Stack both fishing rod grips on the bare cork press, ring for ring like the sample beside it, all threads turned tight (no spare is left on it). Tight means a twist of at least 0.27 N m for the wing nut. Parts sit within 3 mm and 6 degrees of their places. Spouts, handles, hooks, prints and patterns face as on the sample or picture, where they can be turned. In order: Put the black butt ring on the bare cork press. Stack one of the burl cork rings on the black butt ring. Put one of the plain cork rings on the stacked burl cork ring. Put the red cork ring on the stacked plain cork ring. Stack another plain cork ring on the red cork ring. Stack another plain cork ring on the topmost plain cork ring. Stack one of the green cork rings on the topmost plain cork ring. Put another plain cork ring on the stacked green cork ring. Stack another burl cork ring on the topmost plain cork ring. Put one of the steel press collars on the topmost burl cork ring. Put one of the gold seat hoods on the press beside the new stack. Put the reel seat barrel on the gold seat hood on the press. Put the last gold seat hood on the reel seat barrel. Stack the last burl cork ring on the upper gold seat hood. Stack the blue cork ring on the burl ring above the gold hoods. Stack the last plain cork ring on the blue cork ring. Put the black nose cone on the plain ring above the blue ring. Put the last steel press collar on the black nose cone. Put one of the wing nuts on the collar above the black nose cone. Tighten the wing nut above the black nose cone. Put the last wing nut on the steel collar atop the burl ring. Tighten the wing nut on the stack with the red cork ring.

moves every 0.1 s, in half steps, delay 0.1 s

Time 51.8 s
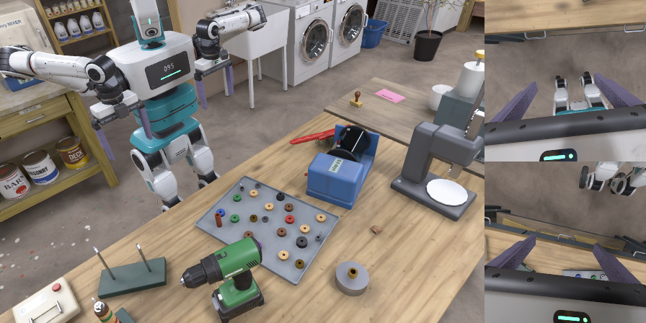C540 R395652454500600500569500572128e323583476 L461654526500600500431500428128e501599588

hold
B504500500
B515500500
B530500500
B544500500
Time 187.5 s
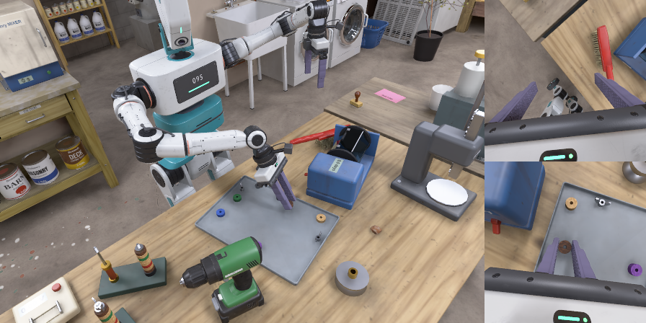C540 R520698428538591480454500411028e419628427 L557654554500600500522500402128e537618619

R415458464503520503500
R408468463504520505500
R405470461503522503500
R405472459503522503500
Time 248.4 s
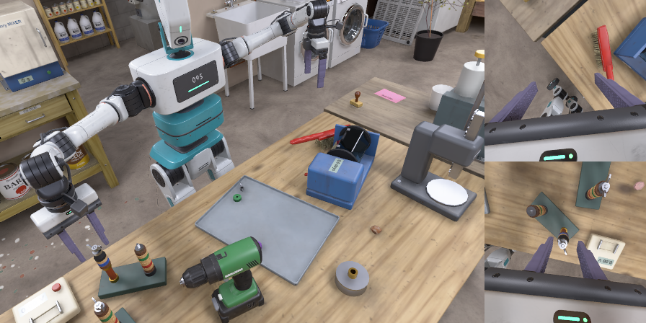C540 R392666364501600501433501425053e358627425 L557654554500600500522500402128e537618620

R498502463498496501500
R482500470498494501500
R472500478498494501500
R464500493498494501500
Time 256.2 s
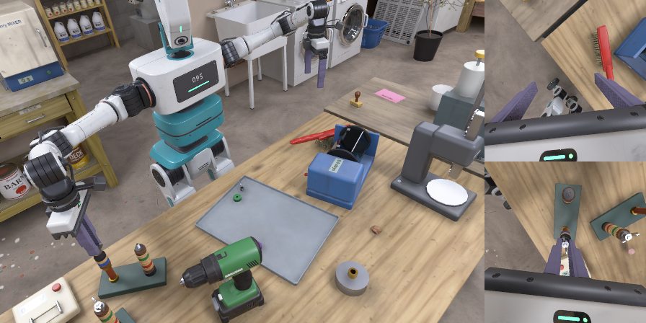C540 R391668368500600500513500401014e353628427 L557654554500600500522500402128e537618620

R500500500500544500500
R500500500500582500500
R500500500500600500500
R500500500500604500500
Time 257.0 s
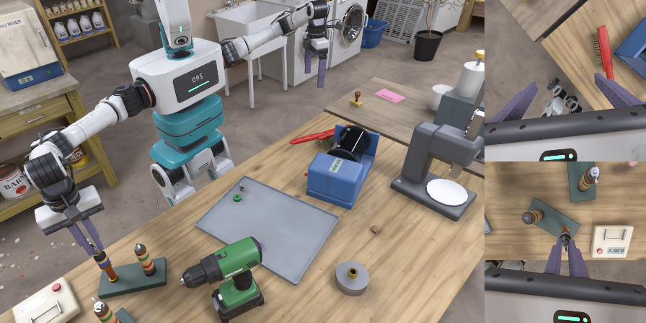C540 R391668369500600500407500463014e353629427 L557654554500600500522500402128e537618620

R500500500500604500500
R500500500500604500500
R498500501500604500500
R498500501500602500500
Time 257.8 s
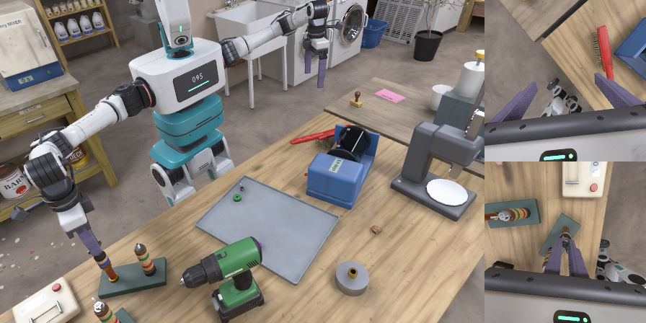C540 R391668368500600500448500585014e353628427 L557654554500600500522500402128e537618620

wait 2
R498500501500504500540
R498500501500504500540
R498500501500502500540
R498500501500502500540
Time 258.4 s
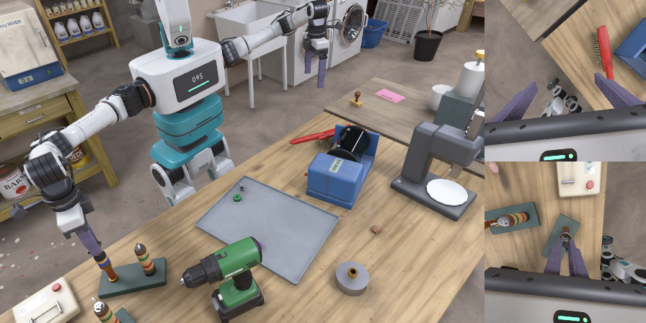C540 R391668368500600500451501587014e352628427 L557654554500600500522500402128e537618620

R498500501501502502540
R502500499500500500521
hold
hold
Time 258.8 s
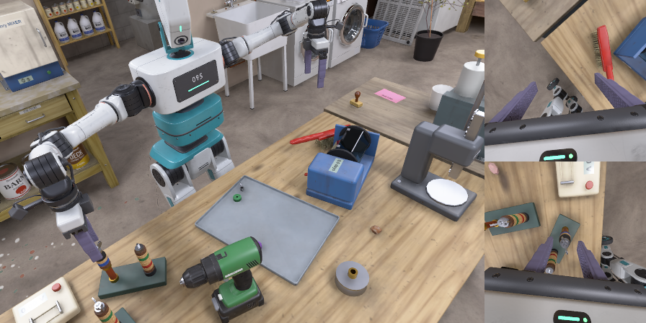C540 R391668368500600500452500588056e352628427 L557654554500600500522500402128e537618620

hold
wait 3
R500472500
R506446504500498500500e512472498
R528444527495488497500e494472506
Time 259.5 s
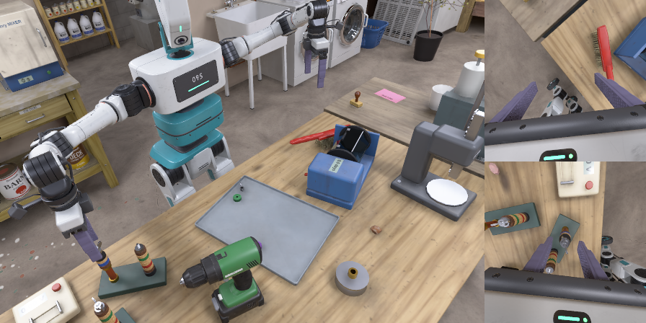C540 R391664369501600500452500588056e354626427 L557654554500600500522500402128e537618620

R552458550489478491500e476494512
R567488564485472486500e457514522
R573514571483470480500
R577528574487468479500
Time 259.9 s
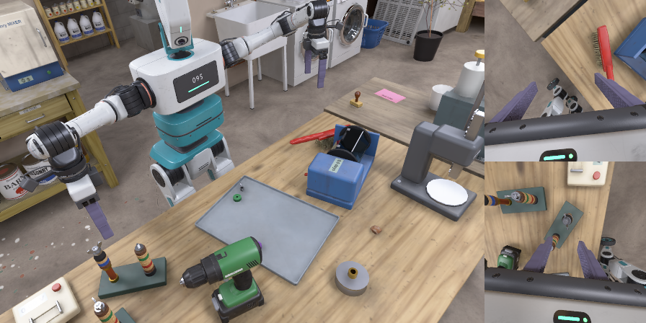C540 R403658380509599491438513577056e345627431 L557654554500600500522500402128e537618620

R577532574493466483500
R578534572499466490500
R578536572503468495500
R578536572506468506500
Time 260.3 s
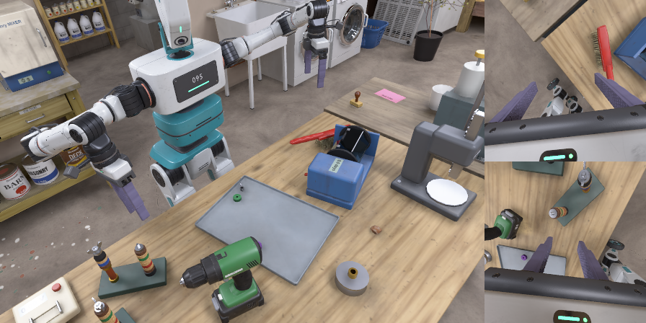C540 R419665396521597489423523559056e343629432 L557654554500600500522500402128e537618620

R576534572507468517471
R576534572508468518500e578488460
R576536572506468517500
R575534570502468514500
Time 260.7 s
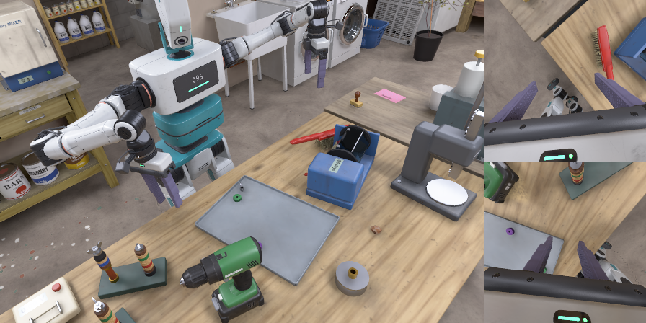C540 R436672412511599498409511539046e360627424 L557654554500600500522500402128e537618620

R575534570502468512500
R575532570501470508500
R575532570500470506500
R575534570499468504500e588498493
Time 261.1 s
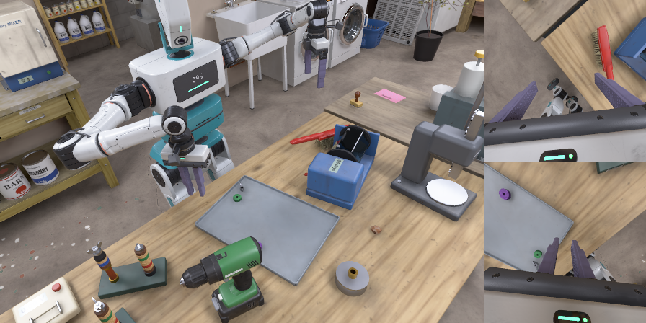C540 R450679426503600500402503519027e375627420 L557654554500600500522500402128e537618620

R575534570501468502500
R575532570500470500500
R575534570500470500500
R573536569500468500500
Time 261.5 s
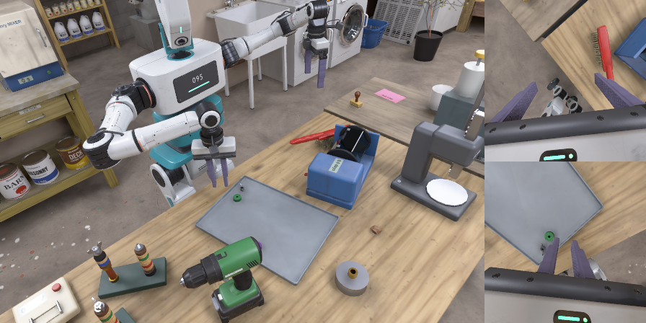C540 R469687444500600500400500492027e401629421 L557654554500600500522500402128e537618620

R566542563501472497500
R543550541501482497500
R518552515
R503532503499498498500
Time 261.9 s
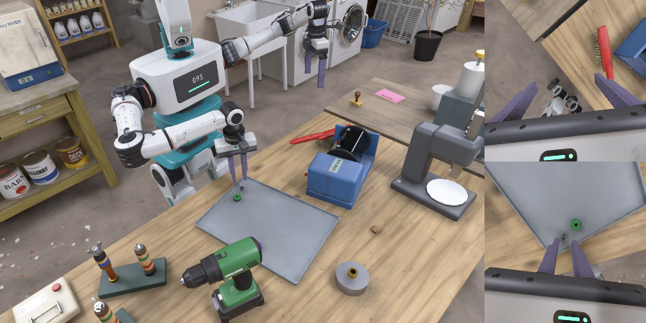C540 R480697456499600500403499475027e412634424 L557654554500600500522500402128e537618620

R500510500
hold
hold
R499514498500504500500
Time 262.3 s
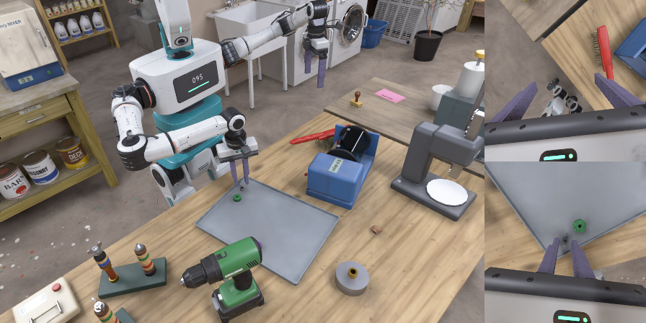C540 R480700456500600500403500474027e412634424 L557654554500600500522500402128e537618620

R499528498500506500500
R500532500500506500500
R500528500500506500500
R498518501
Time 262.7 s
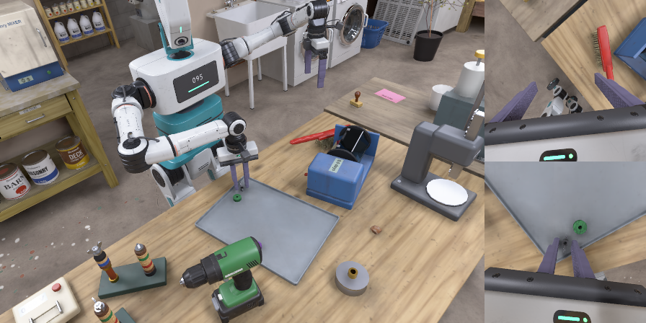C540 R480705455500600500403500478027e412637424 L557654554500600500522500402128e537618620

R500506500500502500500
hold
R500498500500500500483
hold
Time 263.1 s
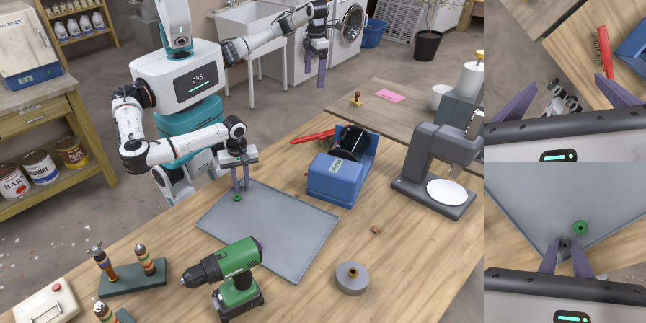C540 R480707456500600500402500480027e412638424 L557654554500600500522500402128e537618620

hold
hold
hold
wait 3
R499472498
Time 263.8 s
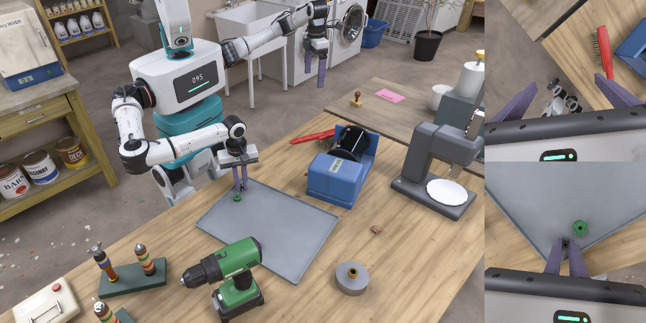C540 R480707455500600500402500480015e412638424 L557654554500600500522500402128e537618620

R493444492500502500500
R473436469500510500500
R452442444500518500500
R441450427502524499500
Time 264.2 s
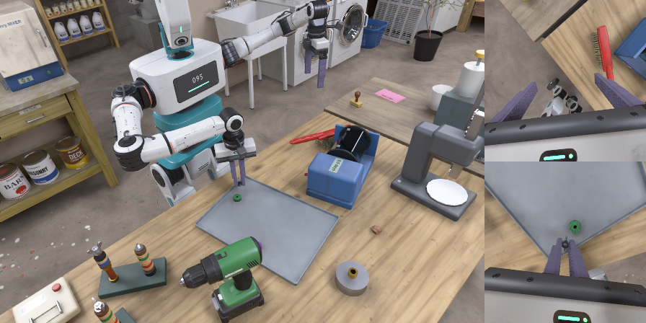C540 R476696451501600500401500485015e404632422 L557654554500600500522500402128e537618620

R436458420503526501500
R436462420500526500500e422478494
R436462420499526498500
R434464420499524498500
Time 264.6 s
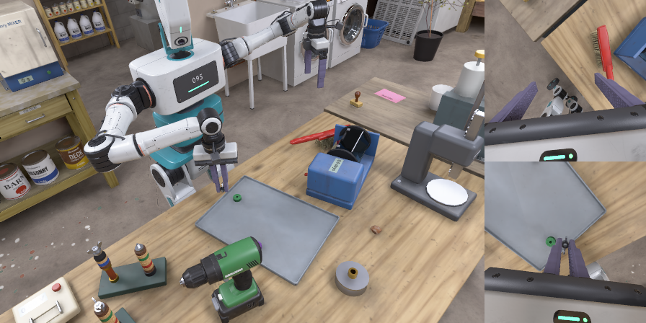C540 R463686433502600500400502504015e386628420 L557654554500600500522500402128e537618620

R434464420499524496500
R434462420498526494500
R434462420499526496500
R434462420499526496500
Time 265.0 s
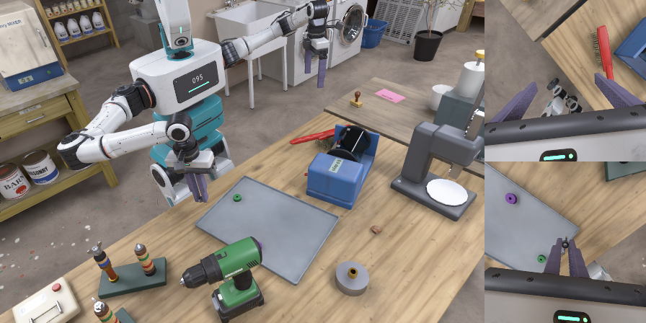C540 R448678415505600500403505524015e370627421 L557654554500600500522500402128e537618620

R436462420499526498500
R436464420498526501500
R436466420499526504500
R434472418500526506500e494488502
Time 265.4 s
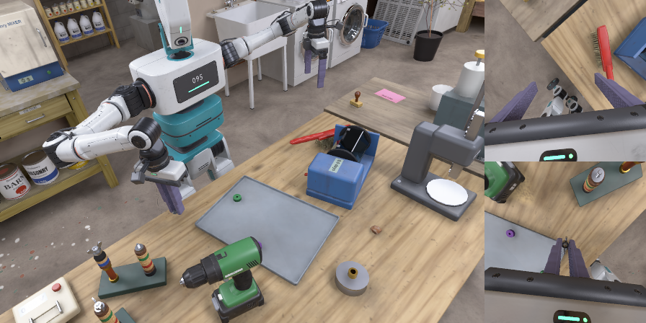C540 R434670397507600499410507543015e363626423 L557654554500600500522500402128e537618620

R436482420501526508500e497486503
R446496431502522508500
R458506448502516508500
R479506473
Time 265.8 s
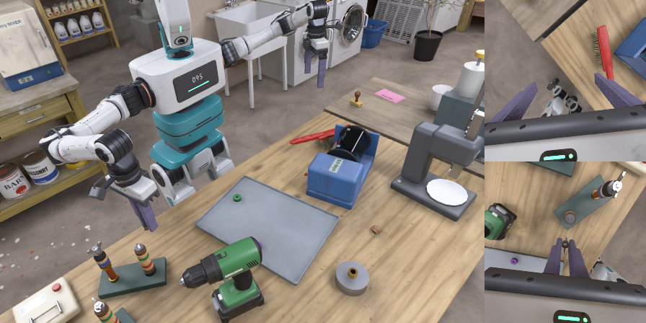C540 R422667382502600500418502557015e363624423 L557654554500600500522500402128e537618620

hold
R500500500
hold
R499502498
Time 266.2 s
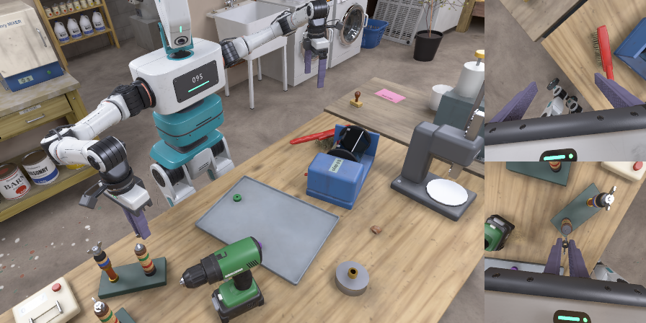C540 R419667379500600500420500559015e364624423 L557654554500600500522500402128e537618620

R494504489
R485504480
R482506476
R484506478
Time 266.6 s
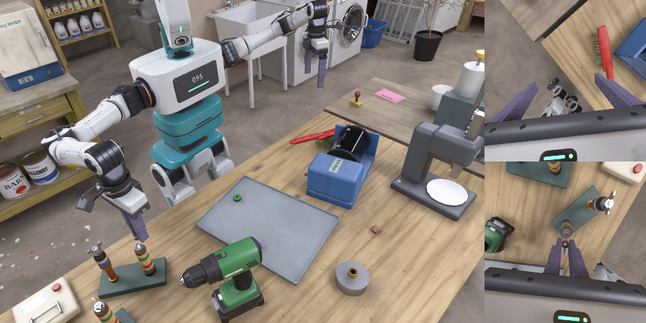C540 R418668376500600500419500559015e364624423 L557654554500600500522500402128e537618620

R489508487
R497508497
R500510500
R500512500
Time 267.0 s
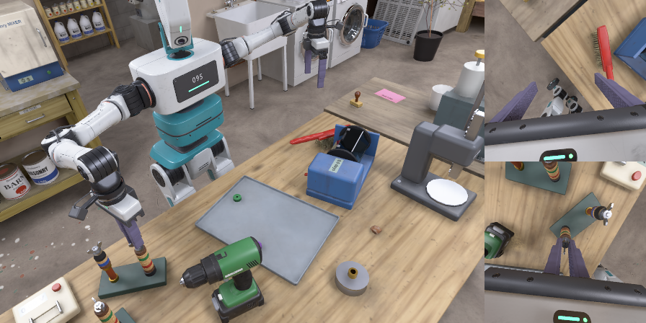C540 R416670373500600500419500559015e364625423 L557654554500600500522500402128e537618620

R500510500
hold
hold
hold
R500504500
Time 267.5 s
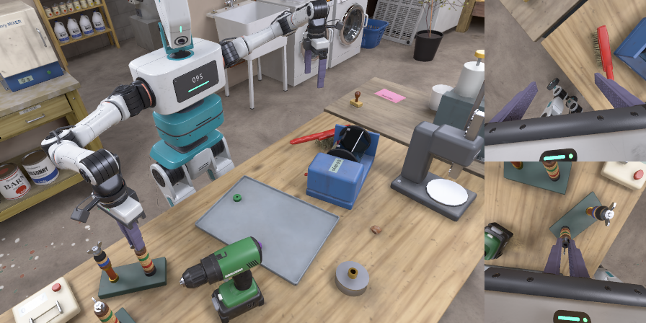C540 R416671373500600500420500559015e364625423 L557654554500600500522500402128e537618620

R500508500500508500500
R500508500500546500500
R502504499500584500500
R501502497500602500500
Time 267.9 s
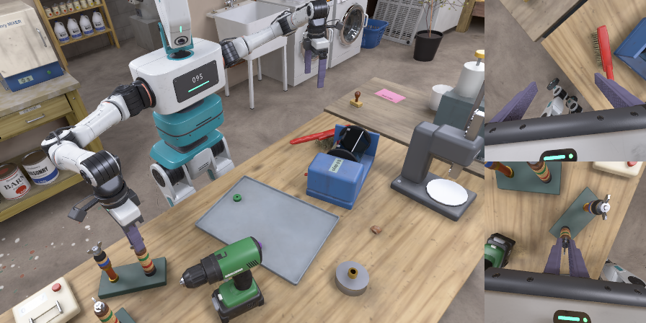C540 R416672373500600500436500577015e363626423 L557654554500600500522500402128e537618620

R501502497500598500529
R501502497500560500500
R501502497500520500500
hold
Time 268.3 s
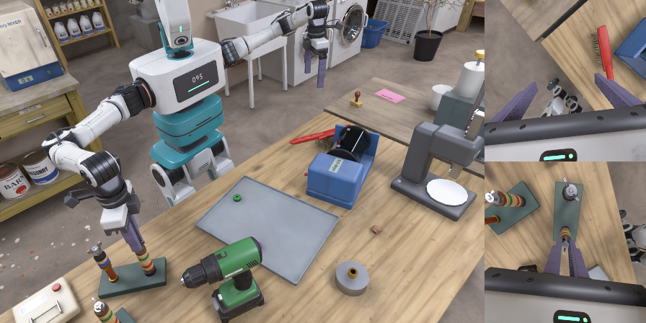C540 R416673373500600500487500599025e364626423 L557654554500600500522500402128e537618620

hold
hold
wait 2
R520496491500484500500
R541492485500468500500
